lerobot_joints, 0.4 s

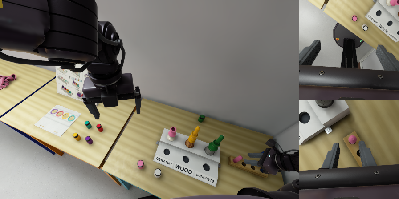R joints 25 101 -96 93 5 22 61, 259 -545 959, 40 24 -88, 52 -85 0, 37. L joints 162 12 -131 119 -36 51 -164, 374 39 1336, 0 0 -100, 0 -100 0, 110. Torso joints 943. Base. Camera 131 -17 1652, 65 -11 -75, -16 -99 0
{"right_j1.pos": 24.7, "right_j2.pos": 101.2, "right_j3.pos": -95.7, "right_j4.pos": 93.2, "right_j5.pos": 5.5, "right_j6.pos": 21.9, "right_j7.pos": 61.2, "right_grip.pos": 34, "left_j1.pos": 161.5, "left_j2.pos": 12.2, "left_j3.pos": -131.5, "left_j4.pos": 119.0, "left_j5.pos": -36.3, "left_j6.pos": 51.4, "left_j7.pos": -164.1, "left_grip.pos": 100, "t1.pos": 942.7, "forward.pos": 0.0, "left.pos": 0.0, "turn_left.pos": 0.0}

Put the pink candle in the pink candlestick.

{"right_j1.pos": 24.2, "right_j2.pos": 99.0, "right_j3.pos": -97.5, "right_j4.pos": 89.4, "right_j5.pos": 8.5, "right_j6.pos": 23.3, "right_j7.pos": 62.1, "right_grip.pos": 34, "left_j1.pos": 161.6, "left_j2.pos": 12.2, "left_j3.pos": -131.5, "left_j4.pos": 119.1, "left_j5.pos": -36.3, "left_j6.pos": 51.4, "left_j7.pos": -164.1, "left_grip.pos": 100, "t1.pos": 942.7, "forward.pos": 0.1, "left.pos": 0.0, "turn_left.pos": 0.0}
